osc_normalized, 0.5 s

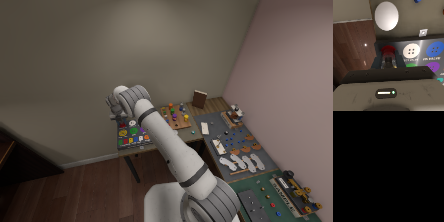R 626 392 772, 1 0 -100, 13 -99 0, 35. Base. Camera -1 139 1528, 68 -7 -73, -11 -99 0

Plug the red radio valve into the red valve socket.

[0.015, 0.012, 0.119, -0.007, -0.004, 0.002, 0.10, 0.000, 0.000, 0.000]
